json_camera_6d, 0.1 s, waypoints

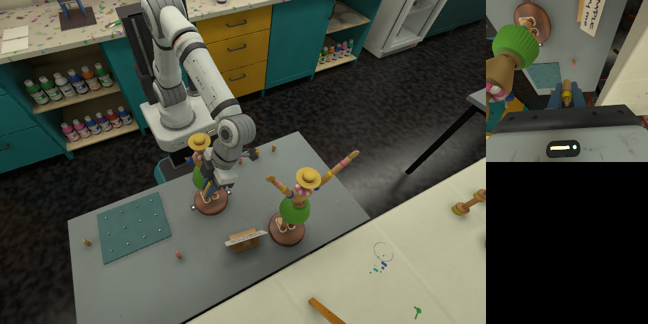R -101 80 708, -39 68 62, 46 73 -51, 18. Base. Camera 1662, 1 -57 -82
{"arm": {"position": [-0.101, 0.080, 0.708], "rotation": [0.800, -0.087, 0.593, 0.456, 0.730, -0.509], "gripper": 0.018}, "base": [0.000, 0.000, 0.000]}

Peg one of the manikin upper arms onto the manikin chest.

{"arm": {"position": [-0.065, -0.026, 0.727], "rotation": [0.775, -0.051, 0.630, 0.458, 0.733, -0.503], "gripper": 0.001}, "base": [-0.001, 0.000, 0.000]}
